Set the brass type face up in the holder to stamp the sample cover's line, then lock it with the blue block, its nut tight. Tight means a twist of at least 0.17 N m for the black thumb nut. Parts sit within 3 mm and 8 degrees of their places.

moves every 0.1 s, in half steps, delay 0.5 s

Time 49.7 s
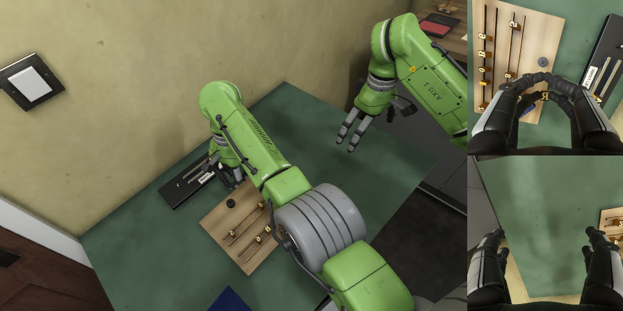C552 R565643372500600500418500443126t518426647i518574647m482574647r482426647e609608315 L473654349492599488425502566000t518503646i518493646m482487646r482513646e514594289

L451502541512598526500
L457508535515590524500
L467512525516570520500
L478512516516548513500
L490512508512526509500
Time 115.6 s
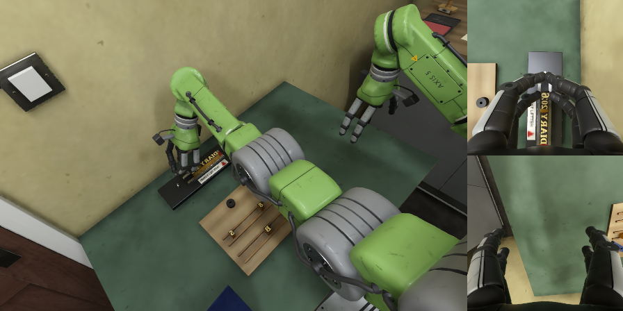C552 R569643379500600500418500443126t518426647i518574647m482574647r482426647e613608321 L437655362466589470435500576000t518505645i518495645m482487646r482514646e501594315

hold
hold
L501496497
hold
hold
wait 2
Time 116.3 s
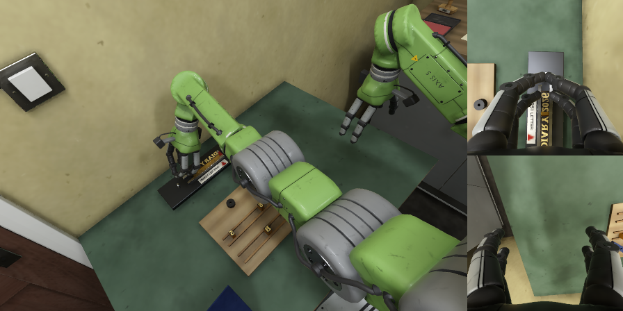C552 R569643379500600500418500443126t518426647i518574647m482574647r482426647e613608321 L437656361466589470435500576000t518505645i518495645m482487646r482514646e501594315

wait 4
L502508499500502500500
L504520501500506500500
L504526501
L503526497
L501520497
L501516497
L504508501m500520491
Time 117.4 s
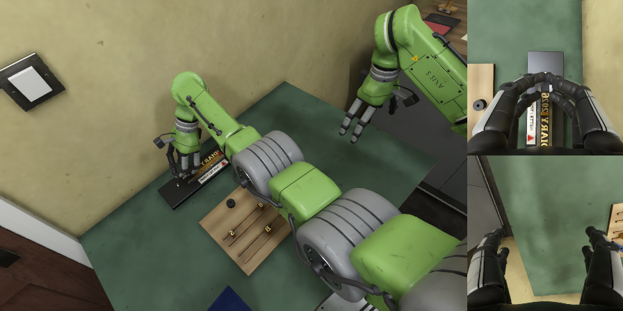C552 R569643379500600500418500443126t518426647i518574647m482574647r482426647e613608321 L437657361466589471435500576000t518505645i518495645m482487646r482514646e500594315

L510500503
hold
hold
L504498499
hold
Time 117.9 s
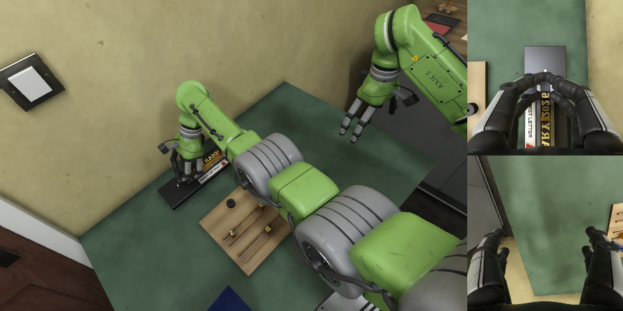C552 R569643379500600500418500443126t518426647i518574647m482574647r482426647e613608321 L437664362465589471437500577000t518505645i518495645m482487646r482515646e501596315

Li500516492r500480491
Lt500495497i500509495m500514494r500485494
Lt500506500i500496499m500502498r500496498
Lt500513501i500487501m500494500r500504500
Lt500513501i500486502m500493500r500505500
Lm500493501r500505500
Lm500497500r500504500
hold
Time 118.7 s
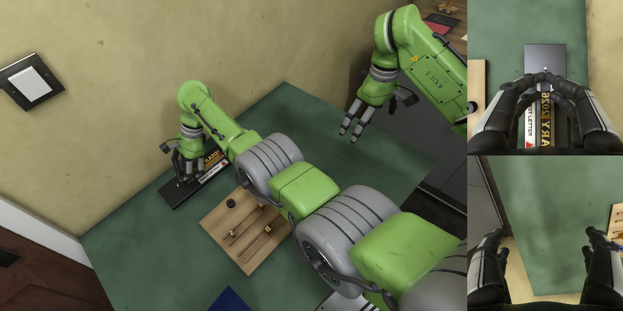C552 R569643379500600500418500443126t518426647i518574647m482574647r482426647e613608321 L438664362465589471437500577000t518506645i518494645m482487646r482515647e501596315

L501496497r500500501
L501490497r500499500
L503482497
L509470497502502499500
L520466497503504497500
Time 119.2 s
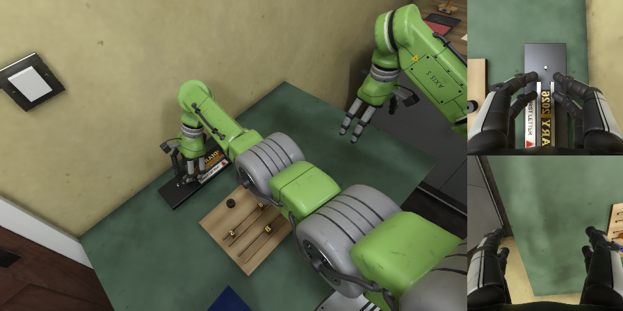C552 R569643379500600500418500443126t518426647i518574647m482574647r482426647e613608321 L438664362465589471437500577023t518520646i518481647m482480646r482521646e501596316

L545474496506512493500
L570484494509518488500
L597494492508526482500
L616498492511530479500
L628500494510534475500
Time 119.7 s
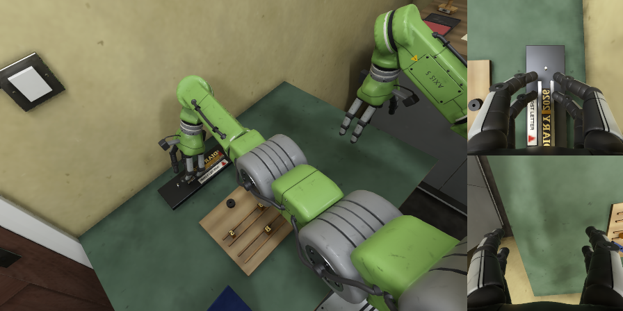C552 R569643379500600500418500443126t518426647i518574647m482574647r482426647e613608321 L439659362465590473437500578023t518520646i518480647m482480646r482520646e502597315

L630500493509534473500
L630504495509534471500
L626512494507534472500
L611516495503530473500
L590520497503526478500
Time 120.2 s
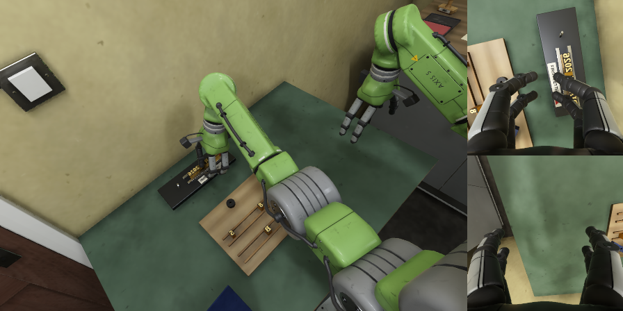C552 R569643379500600500418500443126t518426647i518574647m482574647r482426647e613608321 L462657362473596488455499589023t518520646i518480647m482480646r482520646e513606303

L563520498501518485500
L537518497500510489500
L516510498
L506506498
hold
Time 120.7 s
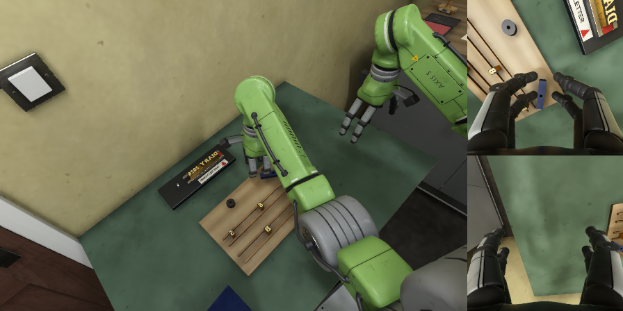C552 R569643379500600500418500443126t518426647i518574647m482574647r482426647e613608322 L494659361493600499483499599023t518520646i518480647m482480646r482520646e525612292

hold
hold
hold
L499500498
hold
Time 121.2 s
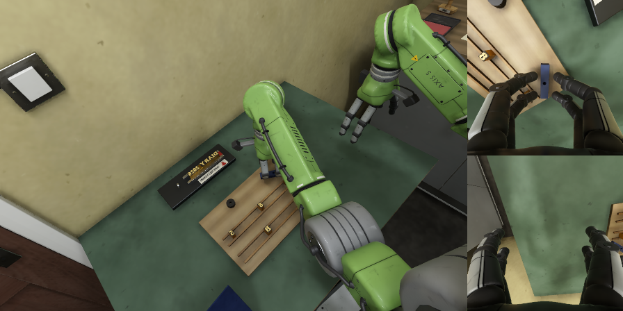C552 R569643379500600500418500443126t518426647i518574647m482574647r482426647e613608322 L501662362499600500490500599023t518520646i518480647m482480646r482520646e527614290

L499500498
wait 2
L501514497
L499528498500502500500
L499530498
L499522498500500500500
L501516497
L501510497
L501506497
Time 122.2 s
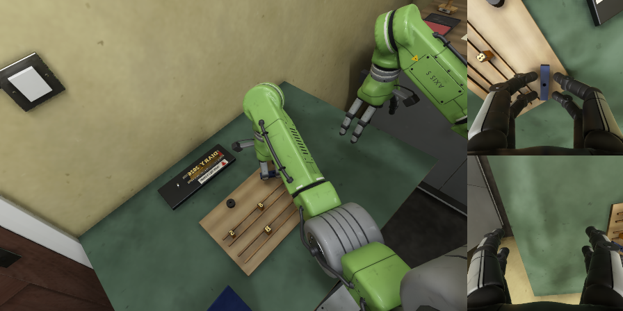C552 R569643379500600500418500443126t518426647i518574647m482574647r482426647e613608322 L501665361500600500490500599023t518520646i518480647m482480646r482520646e527615290

hold
hold
hold
Lt500496500i500505500m500504500r500495500
hold
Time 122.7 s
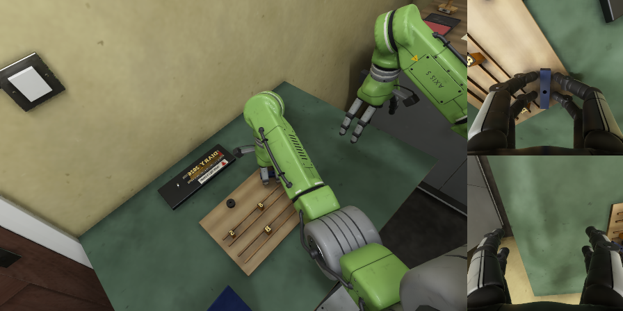C552 R569643379500600500418500443126t518426647i518574647m482574647r482426647e613608322 L501670361500600500490500600023t518520646i518480647m482480646r482520646e527617290

Lt500496500i500505500m500504500r500495500
Lt500496500i500505500m500504500r500495500
Li500501500m500504501r500499500
Lt500501500m500501500
Lt500494497i500511495m500509496r500490496
Lt500487494i500521490m500518491r500480491
Lt500482492i500527487m500525488r500473487
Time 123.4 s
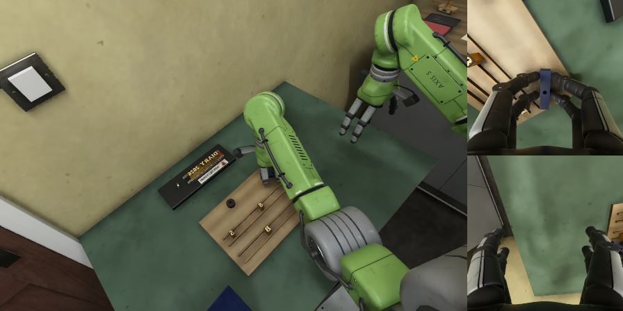C552 R569643379500600500418500443126t518426647i518574647m482574647r482426647e613608322 L501670361500600500490500600016t518516646i518484647m482483646r482516647e527617289

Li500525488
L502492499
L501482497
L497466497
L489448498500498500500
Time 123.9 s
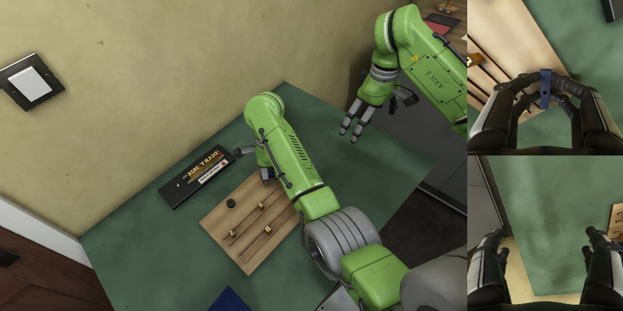C552 R569643379500600500418500443126t518426647i518574647m482574647r482426647e613608322 L501670361500600500490500600011t518514646i518487646m482486646r482514646e527617289

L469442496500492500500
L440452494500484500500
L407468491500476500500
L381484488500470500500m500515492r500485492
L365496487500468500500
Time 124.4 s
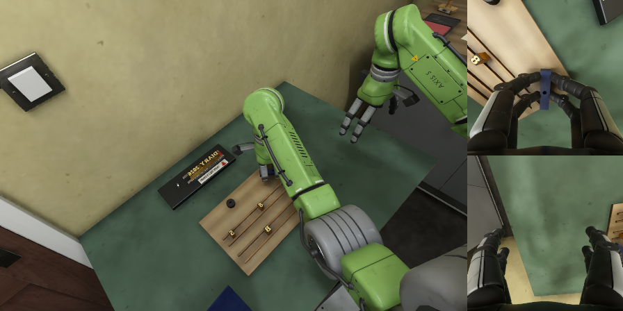C552 R569643379500600500418500443126t518426647i518574647m482574647r482426647e613608322 L500667361500600500490500600011t518514646i518487646m482486646r482513646e527616290

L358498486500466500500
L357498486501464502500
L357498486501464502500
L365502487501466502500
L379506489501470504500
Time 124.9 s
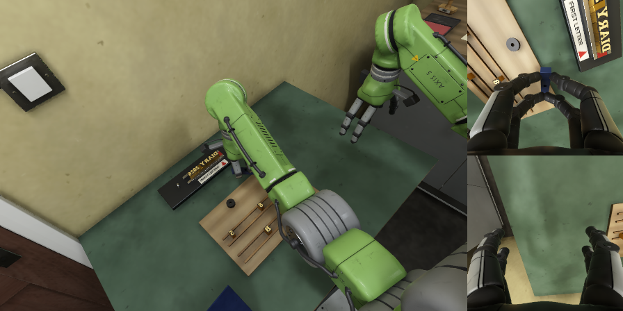C552 R569643379500600500418500443126t518426647i518574647m482574647r482426647e613608322 L478657359500600500471500596011t518514646i518487646m482494643r482505643e518610294

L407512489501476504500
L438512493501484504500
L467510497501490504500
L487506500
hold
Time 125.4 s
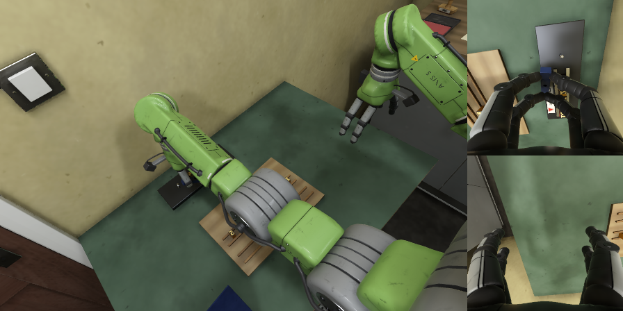C552 R569643379500600500418500443126t518426647i518574647m482574647r482426647e613608321 L441658356501600499443501582011t518514646i518487646m482494643r482505643e497601301

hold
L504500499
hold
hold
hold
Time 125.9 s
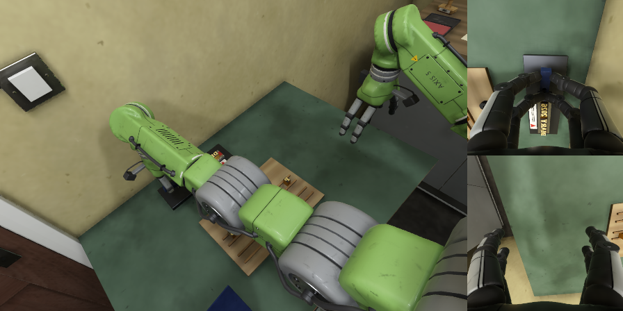C552 R569643379500600500418500443126t518426647i518574647m482574647r482426647e613608321 L429661355500600499435501576011t518514646i518487646m482494643r482505643e486595303

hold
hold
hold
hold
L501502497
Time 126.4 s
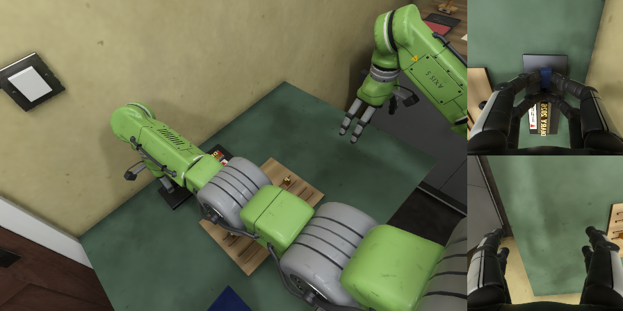C552 R569643379500600500418500443126t518426647i518574647m482574647r482426647e613608321 L429661355500600500435500576011t518514646i518487646m482494643r482505643e487595303

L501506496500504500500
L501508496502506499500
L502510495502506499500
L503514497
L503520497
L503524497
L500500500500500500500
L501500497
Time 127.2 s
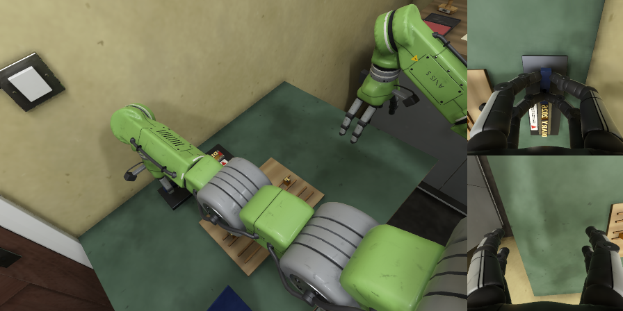C552 R569643379500600500418500443126t518426647i518574647m482574647r482426647e613608321 L429661355500600500436500577011t518514646i518487646m482494643r482505643e486595303

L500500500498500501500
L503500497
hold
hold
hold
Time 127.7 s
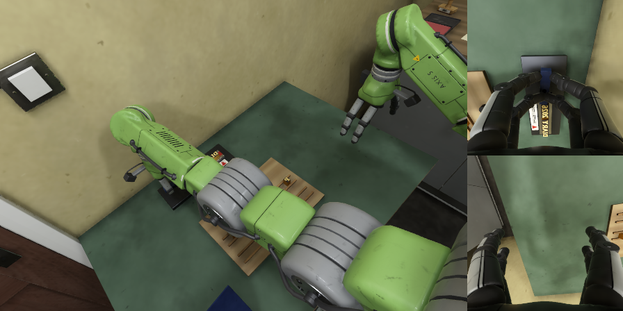C552 R569643379500600500418500443126t518426647i518574647m482574647r482426647e613608322 L429662355500600501437499578011t518514646i518487646m482494642r482504642e486595303

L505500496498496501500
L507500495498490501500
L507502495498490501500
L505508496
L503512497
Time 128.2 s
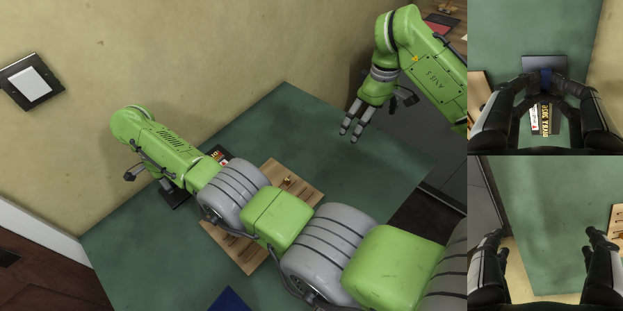C552 R569643379500600500418500443126t518426647i518574647m482574647r482426647e613608321 L429661355500600501437499578011t518514646i518487646m482494642r482504642e486595303

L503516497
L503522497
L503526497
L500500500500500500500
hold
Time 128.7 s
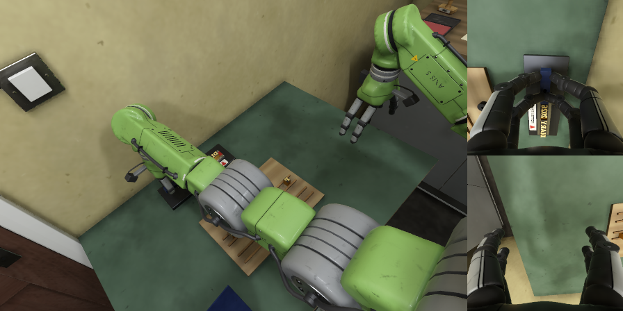C552 R569643379500600500418500443126t518426647i518574647m482574647r482426647e613608321 L429662355499600500433500575011t518514646i518487646m482494642r482504642e487596303

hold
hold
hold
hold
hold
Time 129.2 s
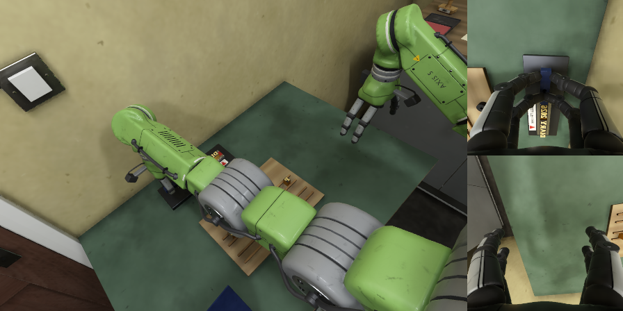C552 R569643379500600500418500443126t518426647i518574647m482574647r482426647e613608322 L429662355499600501433499575011t518514646i518487646m482494642r482504642e486596303

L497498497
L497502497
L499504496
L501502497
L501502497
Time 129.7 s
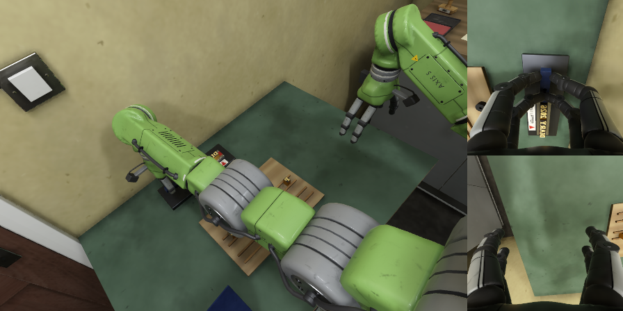C552 R569643379500600500418500443126t518426647i518574647m482574647r482426647e613608321 L429662355500600501433499575011t518514646i518487646m482494642r482505643e487596303

L499502498
L499504498
hold
L501504496
L499502498
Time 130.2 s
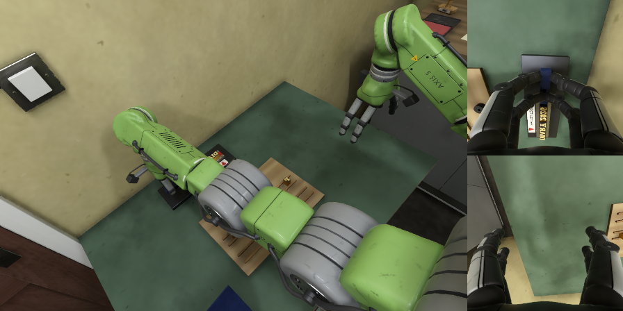C552 R569643379500600500418500443126t518426647i518574647m482574647r482426647e613608321 L429663355500600500433499575011t518514646i518487646m482494642r482505643e487597303

L501500497
hold
hold
L501498496
hold
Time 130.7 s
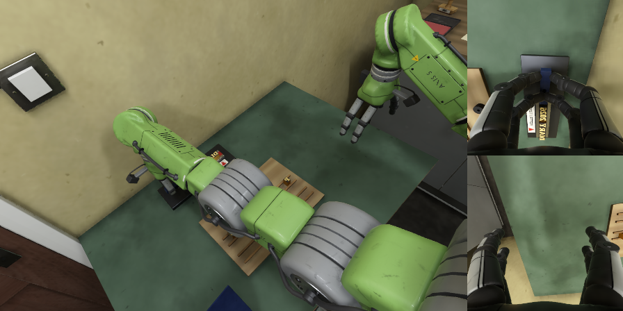C552 R569643379500600500418500443126t518426647i518574647m482574647r482426647e613608322 L429664355499600501433499575011t518514646i518487646m482494642r482504642e486596303

L499496496
L497496499
L497498499
L499500498
L501502497
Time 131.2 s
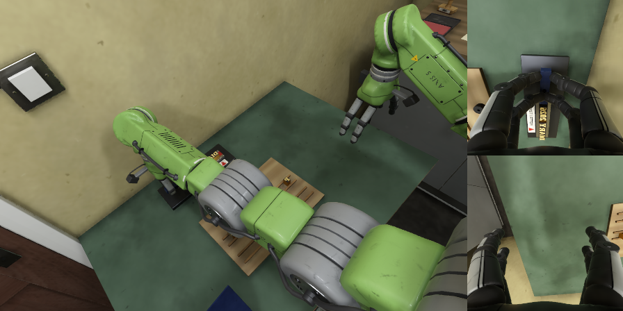C552 R569643379500600500418500443126t518426647i518574647m482574647r482426647e613608321 L429663355499600501433499575011t518514646i518487646m482494642r482504643e487597303

hold
L501504497
L501506497
L501504497
L502502499
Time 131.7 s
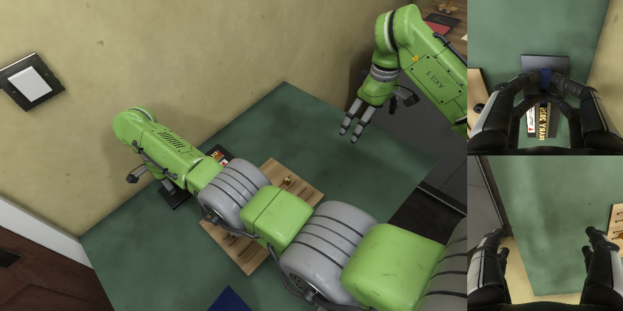C552 R569643379500600500418500443126t518426647i518574647m482574647r482426647e613608321 L429663355500600501433499575011t518514646i518487646m482494642r482504643e486596303

Li499525487
L503500501
L504498499
L506498498
L504496501
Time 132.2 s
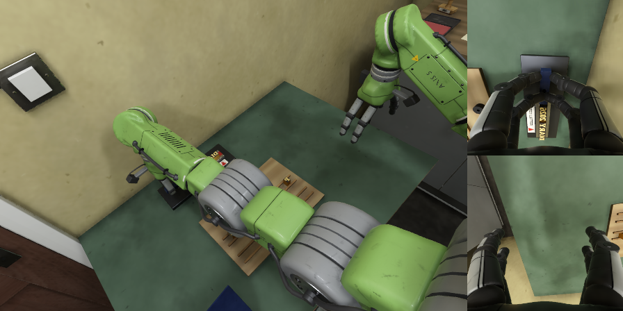C552 R569643379500600500418500443126t518426647i518574647m482574647r482426647e613608322 L429664355499600501433499575011t518514646i518487646m482494642r482504642e486596303

L504496499
L505498496
L505500496
L503502497
hold
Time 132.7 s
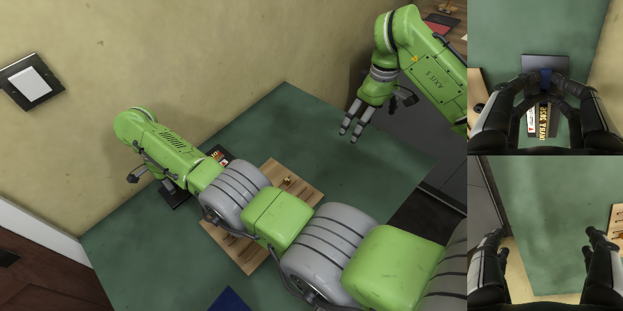C552 R569643379500600500418500443126t518426647i518574647m482574647r482426647e613608322 L429663355499600501433499575011t518514646i518487646m482494643r482504643e487597303

L504502499
L504502499
L504502499
L502504499
hold
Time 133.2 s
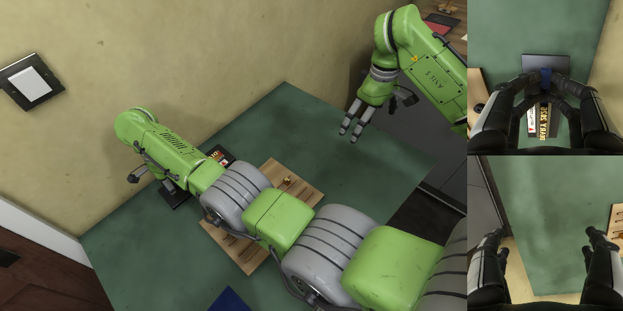C552 R569643379500600500418500443126t518426647i518574647m482574647r482426647e613608321 L429664355499600501433499575011t518514646i518487646m482494643r482504643e487597303

L504506499
hold
hold
hold
L504504499
L504502499
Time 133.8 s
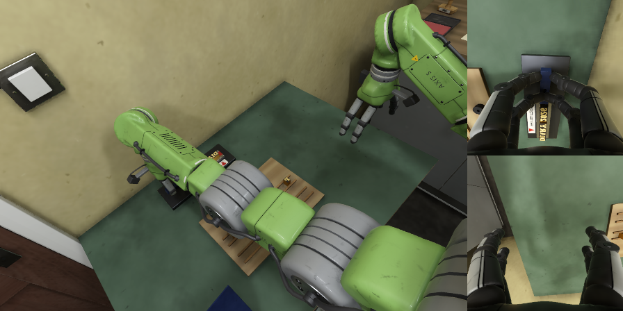C552 R569643379500600500418500443126t518426647i518574647m482574647r482426647e613608321 L429664355499600501433499575011t518514646i518487646m482494642r482504642e487597303

L506502498
L505500496
L503498497
L501500497
L502498499
L502496499
L500498500
L501496502
L503496501
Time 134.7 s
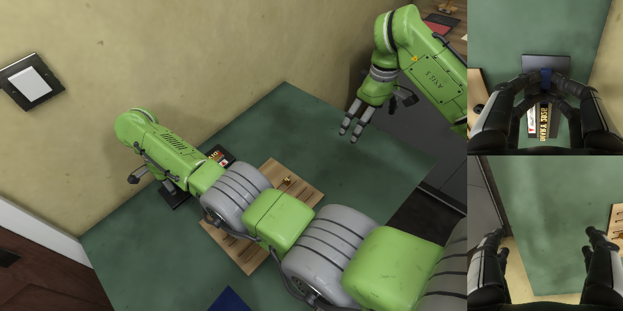C552 R569643379500600500418500443126t518426647i518574647m482574647r482426647e613608321 L429664355499600501433499575011t518514646i518487646m482494642r482504642e487597302

L503498501
L503502501
L504504501
L502506499
hold
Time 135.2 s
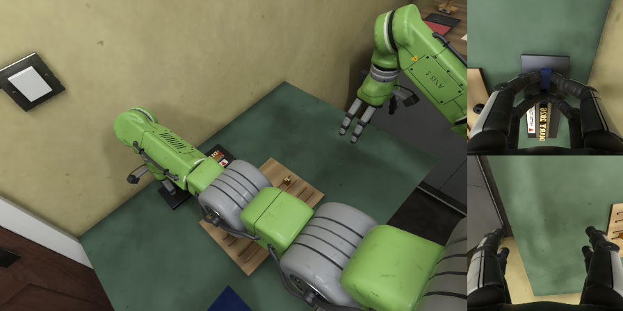C552 R569643379500600500418500443126t518426647i518574647m482574647r482426647e613608321 L429664355499600501433499575011t518514646i518487646m482494643r482504643e487597303

L501506497
hold
hold
hold
L503506497
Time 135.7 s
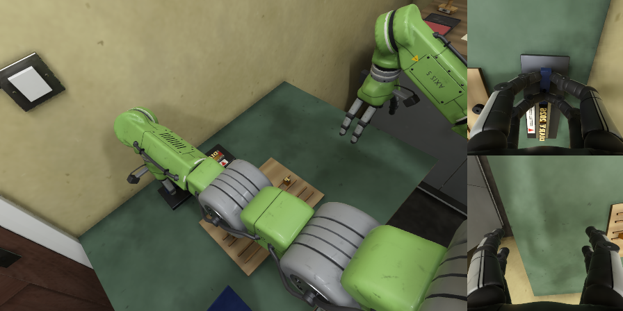C552 R569643379500600500418500443126t518426647i518574647m482574647r482426647e613608321 L429664355499600501433499574011t518514646i518487646m482494642r482504642e487597303

hold
L503504497
hold
L506502498
L509500497
L508500497
L508498497
L505498496
L505500496i499524489
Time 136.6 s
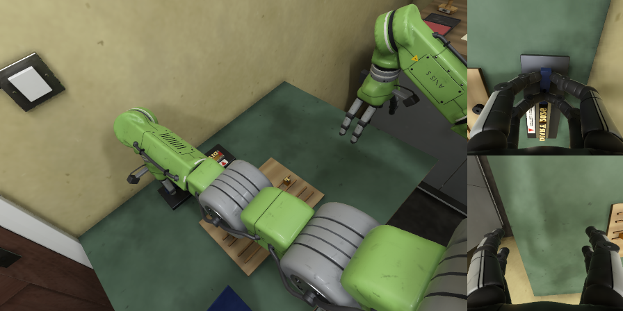C552 R569643379500600500418500443126t518426647i518574647m482574647r482426647e613608322 L429664355499600501433499575011t518514646i518487646m482494642r482504642e487597303

L503502497
L503504497
hold
L506506498
L507504495
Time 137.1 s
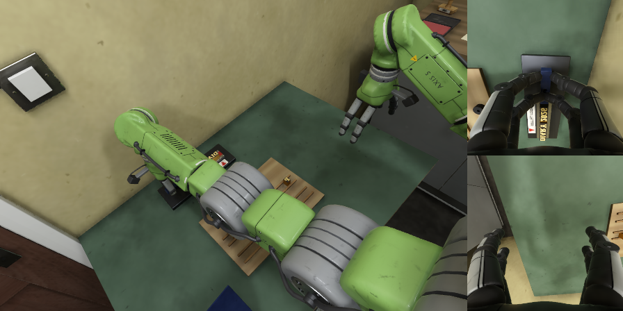C552 R569643379500600500418500443126t518426647i518574647m482574647r482426647e613608321 L429664355499600501433499575011t518514646i518487646m482494642r482504643e487598302

L504502494
L503502497
hold
L503504497
L503506497
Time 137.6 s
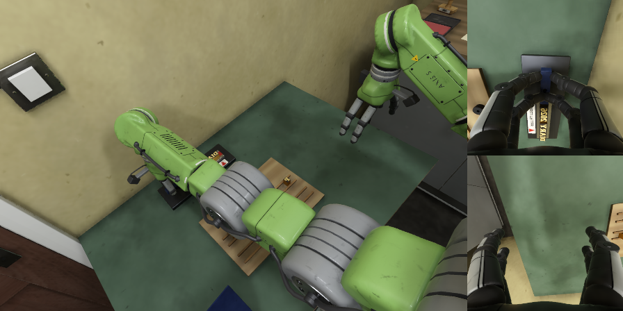C552 R569643379500600500418500443126t518426647i518574647m482574647r482426647e613608321 L429664355499600501433499575011t518514646i518487646m482494642r482504642e487597302

hold
hold
L501502496
hold
L501504496
hold
